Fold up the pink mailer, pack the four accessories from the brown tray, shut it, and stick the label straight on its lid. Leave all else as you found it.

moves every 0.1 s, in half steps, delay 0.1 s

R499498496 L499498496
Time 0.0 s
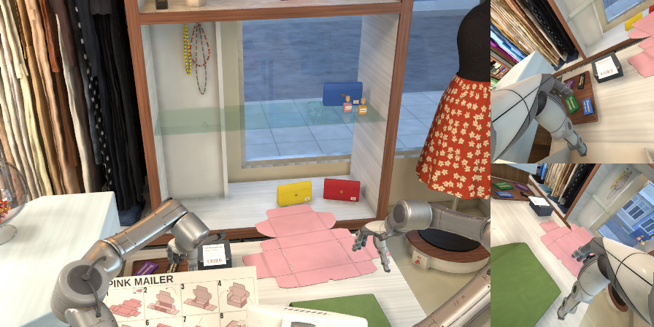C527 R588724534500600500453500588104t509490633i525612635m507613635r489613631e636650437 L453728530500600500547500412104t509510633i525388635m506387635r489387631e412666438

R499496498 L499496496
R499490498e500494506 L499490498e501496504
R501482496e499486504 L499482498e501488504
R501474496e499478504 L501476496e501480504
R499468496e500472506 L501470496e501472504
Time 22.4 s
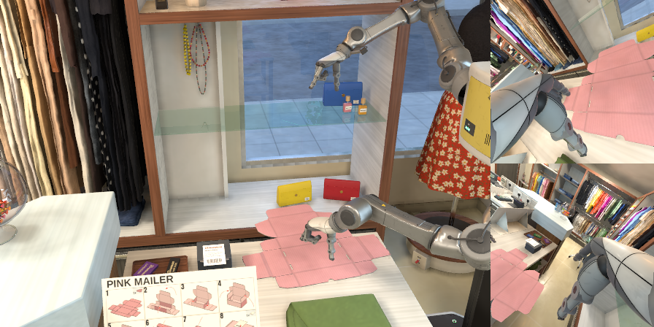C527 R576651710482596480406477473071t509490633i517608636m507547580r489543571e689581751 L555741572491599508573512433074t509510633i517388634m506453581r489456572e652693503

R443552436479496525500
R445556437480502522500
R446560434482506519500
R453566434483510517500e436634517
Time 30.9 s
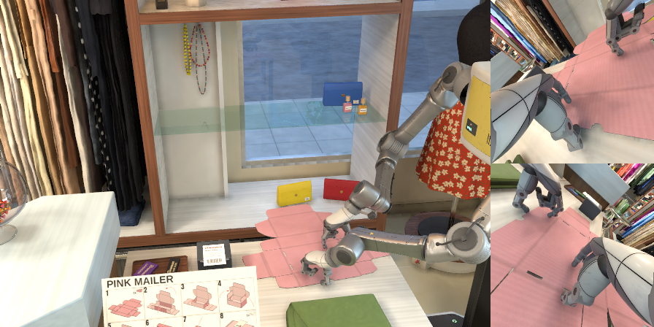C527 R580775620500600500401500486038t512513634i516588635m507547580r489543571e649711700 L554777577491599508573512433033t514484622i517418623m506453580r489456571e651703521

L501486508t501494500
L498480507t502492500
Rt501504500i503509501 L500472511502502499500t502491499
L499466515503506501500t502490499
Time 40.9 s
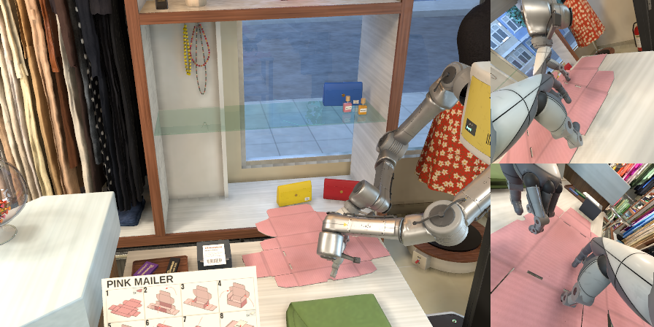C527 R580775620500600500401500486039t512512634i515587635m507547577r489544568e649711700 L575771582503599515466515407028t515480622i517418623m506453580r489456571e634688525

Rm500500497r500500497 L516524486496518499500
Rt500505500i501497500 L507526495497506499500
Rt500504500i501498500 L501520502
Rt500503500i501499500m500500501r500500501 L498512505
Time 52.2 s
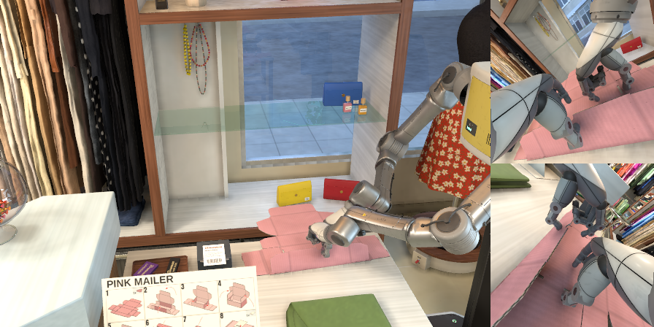C527 R580775620500600500401500486038t512513634i514588635m507547578r489544569e649712700 L561766605488596525542528414030t514482622i517418623m506453580r489456571e639692520

L474514511504480505500
L486512507503488503500
Lt501495501
Rt500502500 Lt501494501
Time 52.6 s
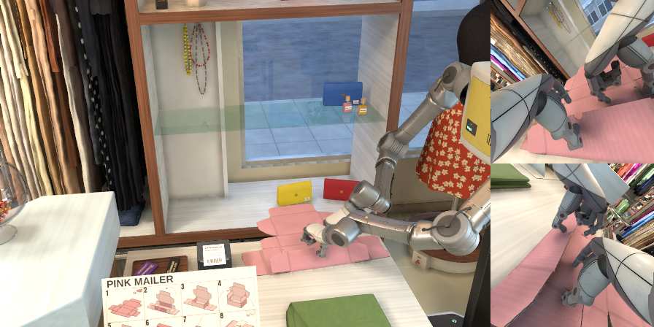C527 R580775620500600500401500486038t513513634i514588635m507547578r489544569e649711700 L556767607483595525553530421031t514483622i517418623m506453580r489456571e643698525

Ri502497500m500500499r500500499 Lt501493501
hold
L498508505t501492501
Rm500500499
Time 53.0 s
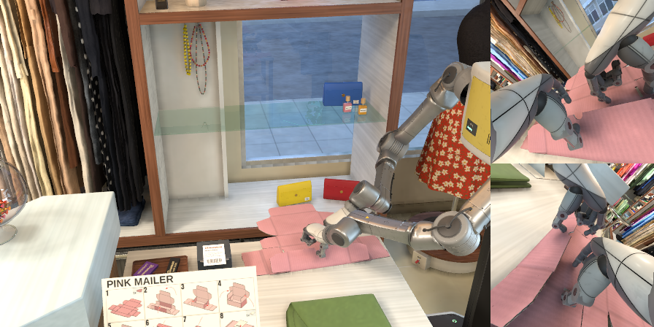C527 R580775620500600500401500486038t513513633i514588635m507547577r489544568e649712700 L556767607483595525553530421031t514482622i517418623m506453580r489456571e643698526

Rr500501499 L498512511t501492501
L498514513500502500500t501492501
L499504498497514497500t502491501
L499494479492526495500t502490501
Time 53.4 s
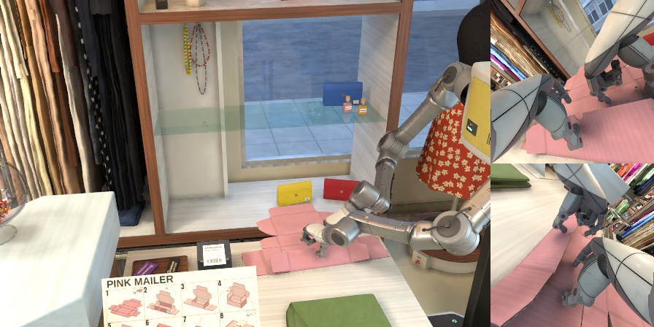C527 R580775620500600500401500486038t513513633i514588634m507547576r489544567e649711700 L556768607483596524553530421031t514483622i517418623m506453580r489456571e642698526

Rt500503501m500500499 L497490467490530495500
Rt500503501 L499490462490532495500
Rt500503501i502499501 L505496460489532493500t500499500
Rm500500501 L506502457490530495500t500501500
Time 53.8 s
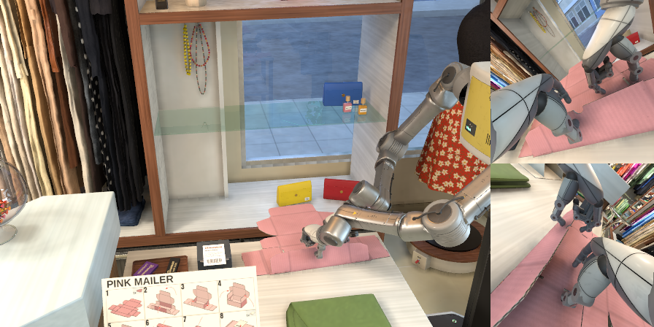C527 R579775620500600500401500487039t512512633i514587634m507547575r489545567e649712700 L556766601491598520536522409022t516474623i517418623m506453580r489456571e633687523

Rt500502500r500499501 L508508452492526496500t500503499
L508508452494520496500t500504499e492488501
L504506469t499505500
Rt500502501 L500502489497504499500
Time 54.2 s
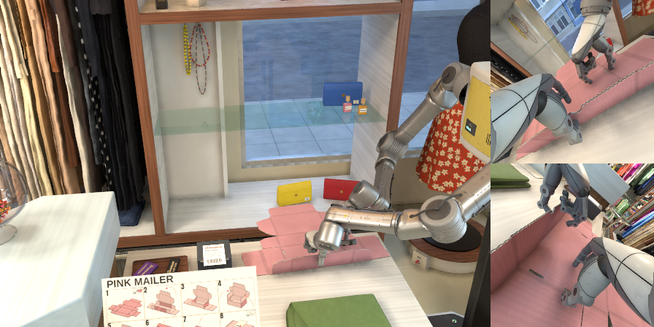C527 R579775620500600500401500486038t512513633i514588634m507547576r489544568e649712700 L558767591497599515519515403024t515476622i517418623m506453580r489456571e631684523

Rm500500501
Rt500501501i502499501r500500501 Lt500501500
hold
Rt500501501
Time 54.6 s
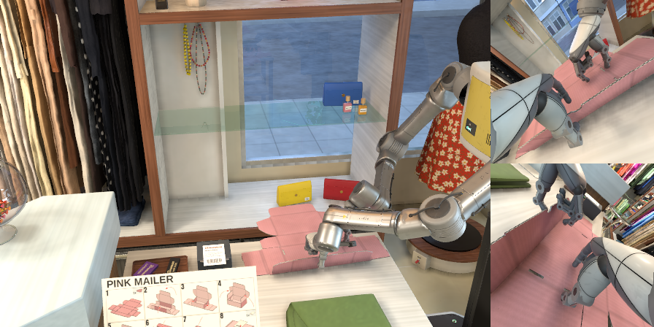C527 R579775620500600500401500486038t512513633i514588635m507547577r489544569e649711700 L559768590497599514517514402028t515480622i517418623m506453580r489456571e631683523

L499502498
hold
Rt500502501
Rt500502500i502498501r500500499
Rt500503500m500500499
Rt500503500i502497501
Ri502498501 Lt500497500i500504500
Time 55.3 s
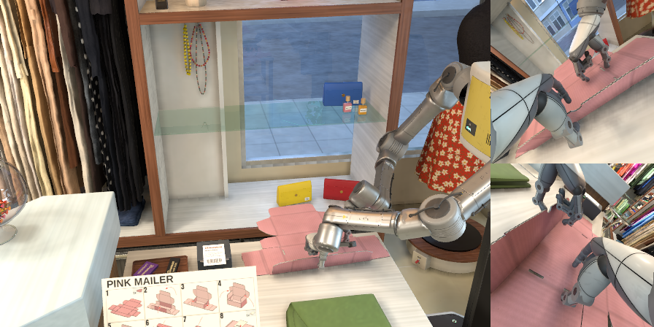C527 R579775620500600500401500486038t512513633i514588635m507547577r489544568e649711700 L559768590497599514517514402028t515480622i517418623m506453580r489456571e631683523

Rt500502501i502499501 Lt501495500i501505500
Li501505500
Rm500500501 Lt501496500i501505500
Rt500501500r500500501 Lt501496500i500505500
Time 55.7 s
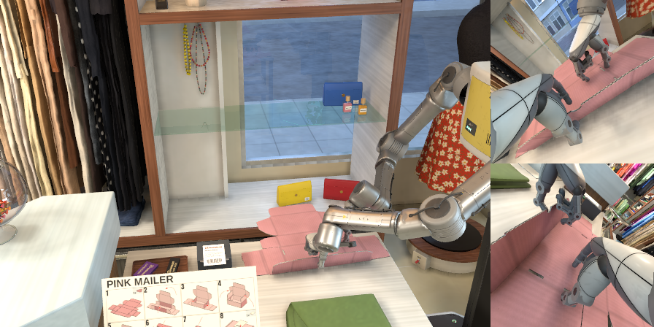C527 R580775620500600500401500486038t512513634i514588635m507547576r489544568e649711700 L559768590497599514517514402022t515476622i517423623m506453580r489456571e631683523

Lt501496500i500505500
Lt501495500i500505500
Lt501495500i501505500
Rm500500501 Lt501495500i501505500
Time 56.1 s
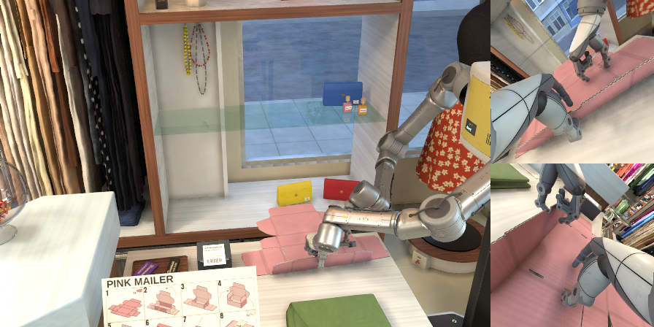C527 R579775620499600500401499486038t512513633i514587635m507547577r489544569e649712700 L559768590497599514517514402014t516471622i518429624m507453580r489456571e631683523

Lt501495500i501505500
Lt501495500i500505500
Rt500501501i502500501r500500501 Lt500499500i500505500
Lt500501500i500505500
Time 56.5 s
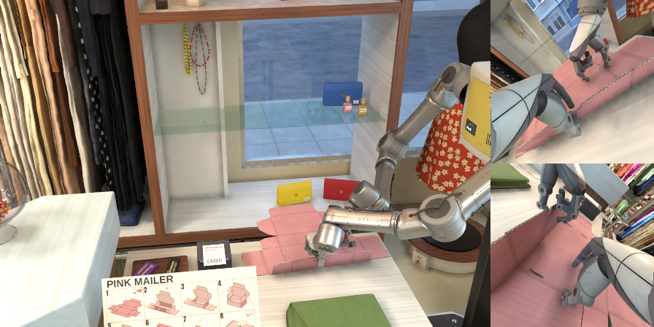C527 R579775620499600500401499486038t512513633i514587635m507547578r489544569e649712700 L559768590497599514517514402005t517465623i519435624m507453580r489456571e631683523

Li501505500
Ri502500500 Li501505500
Rm500500501 Li501506500
Lt500497499i500502499
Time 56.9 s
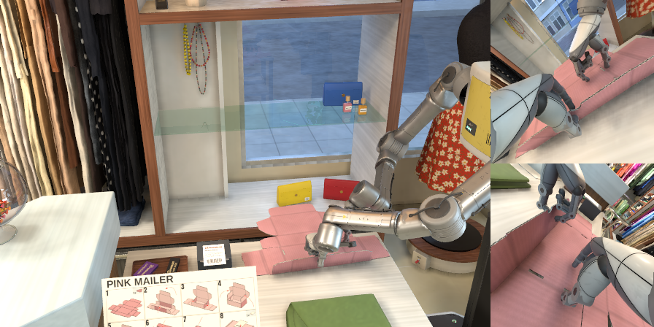C527 R580775620499600500401499486038t512513634i514587635m507547578r489544570e649712700 L559768590497599514517514402003t517466623i520440624m507453580r489456571e631683523

Lt501490498i501507496m500500498r500500498
Lt501497500i500502500m500500501r500501500
Rm500500499 Lt500496499i500504499m500500499r500500499
Lt501491496i502510494m500500497r500499498
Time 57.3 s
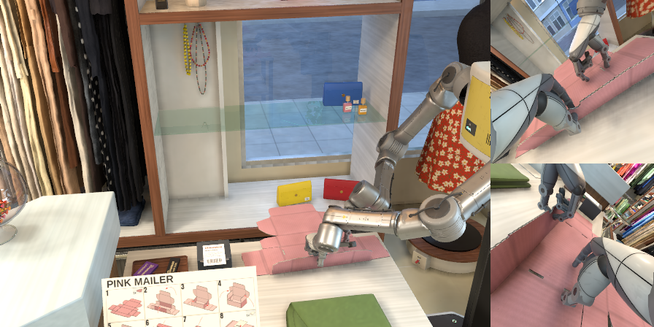C527 R579775620500600500401500486038t512513634i514588635m507547579r489544570e649711700 L558768590497599514517514402000t518462622i520445623m507453579r489457570e631683523

Lt501483493i503516489r500500497
Lt501484493m500500497r500500497
Lt501483493i503516490m500500497r500500497
Lt501483493m500500497r500500497
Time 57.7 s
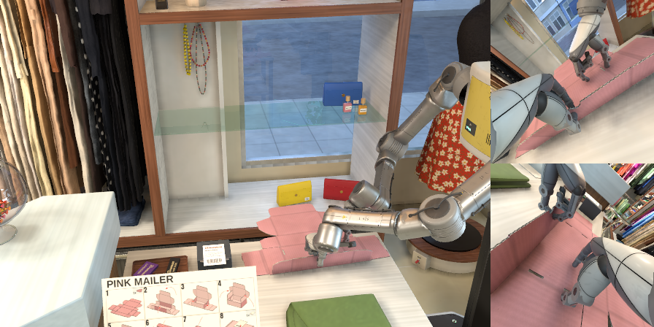C527 R579775620500600500401500486038t512513634i514588634m507547578r489544570e649711700 L558768590497599514517514402000t518461621i521447622m507453576r489456567e631683523

Lt501483493m500500497r500500497
Rm500500501 Lt501483493m500500497r500499497
R508516504i502500501 Lt501483493m500500497r500499497
R508484504t500499500i502502501r500500501 Lt501483493m500500497r500499497
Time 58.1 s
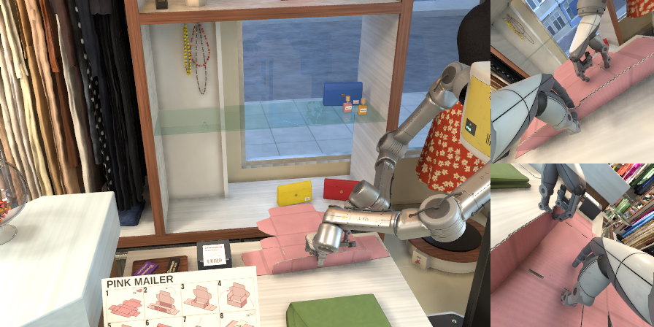C527 R580775620500600500401500486038t513514634i514588635m507547578r489544570e649711700 L558768590497599514517514403000t518461622i521447622m507453572r489456563e631683523

R504450501t499496500i502502501m500500501 Lt501483493m500499497r500499498
R502422499i501503500m500500501r500500501e480480516 Lt501483493
R512426510500494500500i500502500m500500501r500500501e481474530 L516500498498492501500t501483493m500499498r500498499
R524446530500484500500 L537502497498480501500t501483493
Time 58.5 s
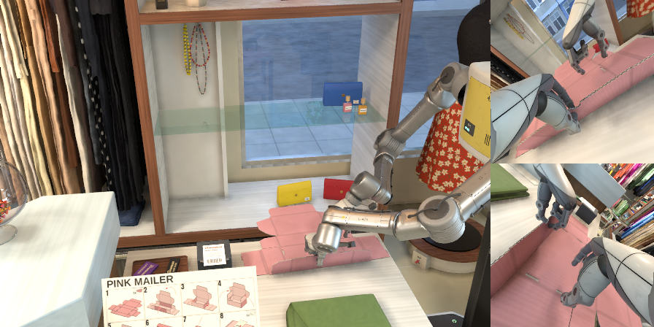C527 R580764621500600500401500486042t512511634i516591635m507547580r489544571e648710703 L558768590497599514518514403000t518461621i521447622m507452568r489455561e631683522

R532462542500476500500 L553502500500474500500t501483493
R534466547500472500500 L560502502500470500500t501483493
R532466548500472500500 L562504505500470500500t501483493
R532468548501474497500 L562504512502472499500t501483493i503516489
